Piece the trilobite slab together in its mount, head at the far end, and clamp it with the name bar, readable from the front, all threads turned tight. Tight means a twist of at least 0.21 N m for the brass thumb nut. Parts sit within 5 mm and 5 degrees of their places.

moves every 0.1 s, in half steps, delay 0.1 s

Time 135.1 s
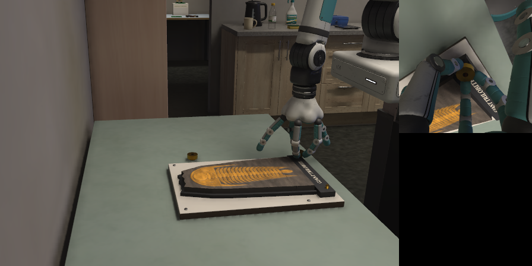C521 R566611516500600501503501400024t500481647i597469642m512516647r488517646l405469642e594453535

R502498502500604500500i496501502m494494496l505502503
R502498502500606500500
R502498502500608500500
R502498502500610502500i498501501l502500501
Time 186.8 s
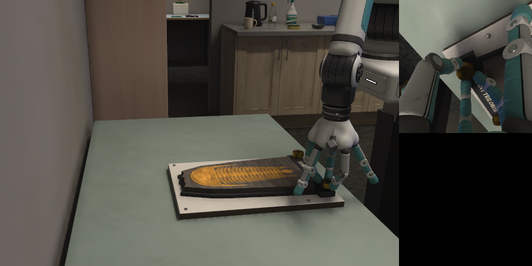C521 R574611471501600500489500599024t500480647i594469644m512516646r489517646l402468641e601460514

R502498502500588502500
R502496502500550502500
hold
Rt500507497m498495498r499494498
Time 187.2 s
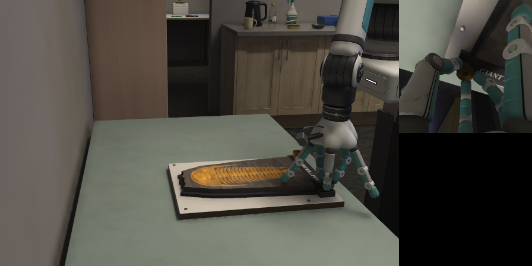C521 R574611471500600500539500592025t500479647i594469644m512516646r489517646l402468641e601460514

Ri506498496
hold
Rt500507497i504499497m499495498r500495498
R502498500500498500500t500503498i501500500m499498499r500498499l499500499
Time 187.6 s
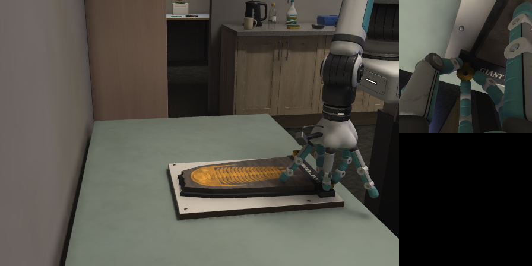C521 R574611471500600500539500592025t500479647i596469642m512516646r488517646l402468641e601460514

R502496502500494500500t500499500i498501501m500501500r500501500l499500500
R502496502500486500500
R502496502500476500500t500499500m501500500r500501500
R502496502500446500500m501500500r499501500
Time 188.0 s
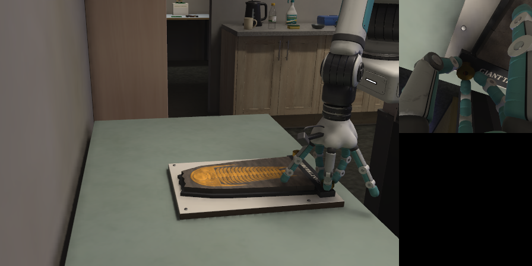C521 R574611471500600500529500596028t500477647i594470644m513518647r488518646l402468641e601460514

R500498502500414500500t500497500i504498498m502502500r498502500l497499498
R500498502500398500500t500496500m503503500r498502500l498499499
R502498502500396500500i506498496l496498497
R502498502500396500500t500499499i509497493m501501500r499501500l492497494
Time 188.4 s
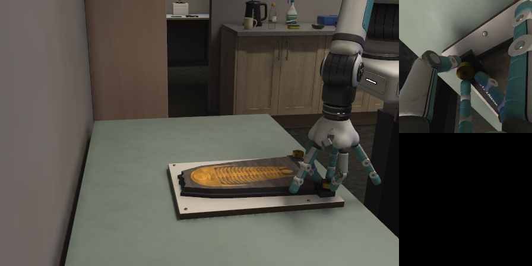C521 R574611471500600500461500592034t500474647i598468641m515520647r486520646l399467639e601459514

R502500502500394500500i509497494r499501500l495498496
R502500502500392500500i510497492l495499496
R502498500500392500500i508497493l493498494
R502498500500392498500i504499496l493498494
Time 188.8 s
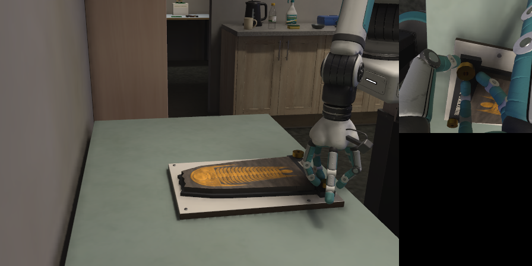C521 R574611471500600500407500537035t500474646i608465634m515521647r485520646l395466636e601460514

R502498502500392498500l493498494
R499498504500392500500i504499496l496499497
R502498502500392500500i507498494l497499497
R502498502500392500500
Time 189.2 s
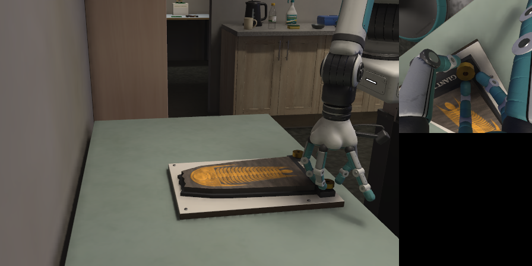C521 R574611471500600501409500458035t500474646i608465633m515521647r485520646l389464631e601460514

R502498502500392500500
R502498502500392500500i503499497
R502500502500392500500t500502500i501500499m498498500r501498500
R502500502500392500500t500505500m497496500r503496500
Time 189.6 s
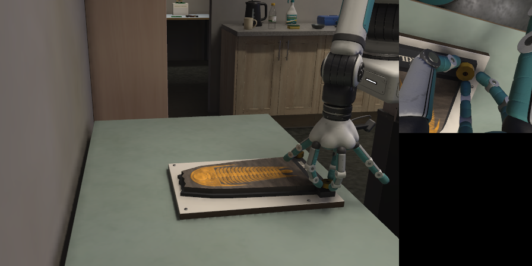C521 R574611471500600500467500406034t500474646i612464630m515520647r485520646l387463629e601460514

R500498502500404500500m497496500
R500498500500444500500t500505500m497496500r503496500
R502498500500488500500t500505500m497495500r501498500
R502498502500516500500t500499500m496495500r500500499
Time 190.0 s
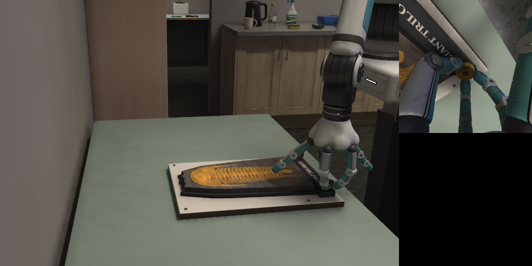C521 R574611471500600501510501400025t500479647i611464631m512516647r487517647l387463629e601460514

R502498502498534500500t500503498m498498498r502498498
R502498502498562500500t500506496i499500500m496496496r504495497l504501504
R502498502500590500500i495501504l506502505
R500498502500604500500t500507497i493502506m495496497r504494498l506502505
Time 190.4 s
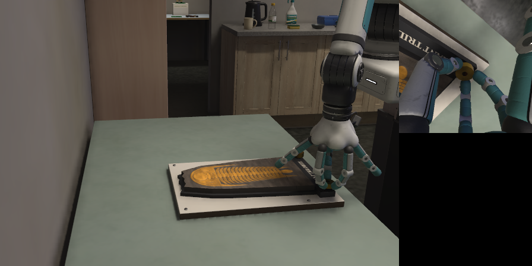C521 R574611471500600500467500406024t500480646i608465634m512515647r488517646l390464632e601460514

R502498502500606500500t500507497i494502504m494495497r504493497l506502505
R502498502500608500500t500508496i496501503m494495496l506502505
R502498502500608500500r504493496l506502505
R502498502500608500500i495502503l506502504
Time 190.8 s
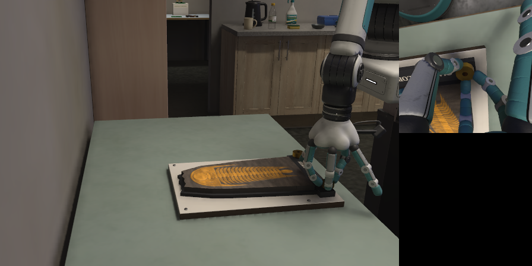C521 R574611471500600500409500458024t500480646i602467639m512515647r488517647l397466638e601460514

R502498502500610500500i497501502l505502503
R502498502500610500500
R502498502500608500500i497501502m493495496l505502503
R503498503500608500500i497501502l506502503
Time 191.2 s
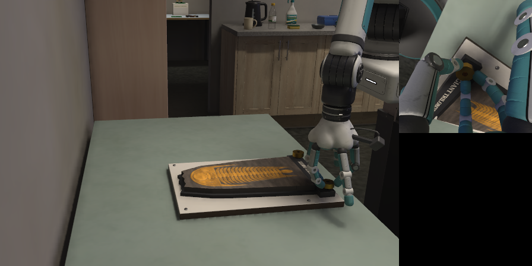C521 R573611471500600500407500537024t500481646i598468641m512515647r488517646l403468641e601460513

R503498503500608500500
R503496503500608500500t500507497l504501502
R503496503500608500500r504492496l504501502
R503498503500606502500
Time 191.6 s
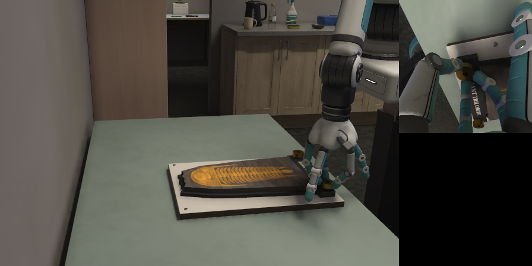C521 R573611471501600500462500592024t500481646i596469643m513515647r489517646l408470644e601460514

R503498503500580502500
R503496503500540500500m490496496r502491497
hold
R502498502
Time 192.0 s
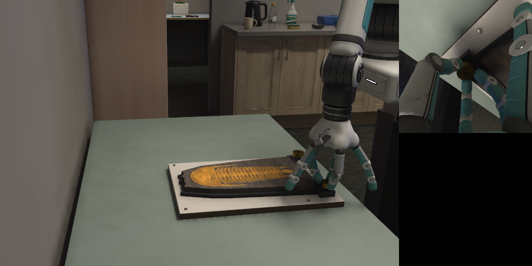C521 R574611471500600500497500600024t500480646i596469643m515514647r490517646l410471645e601460514

Rm487497495r501491496
R502498502500498500500t500504498m494498498r500496498
R502496502500496500500t500501500m501500500r501500500
R502496502498490500500t500499500r500501500
